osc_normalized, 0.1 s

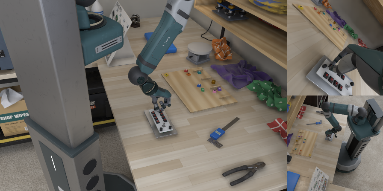R 314 -141 41, 0 0 -100, 85 -53 0, 0, tips 15 37 124, 16 56 125, 7 44 74. Base. Camera -430 -616 761, 64 49 -59, 62 -79 2

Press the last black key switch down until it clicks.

[-0.005, -0.004, 0.039, 0.000, 0.000, 0.000, 1.00, 0.006, 0.028, -0.009, 0.003, -0.019, -0.006, 0.000, 0.000, -0.009, 0.000, 0.000, 0.000]
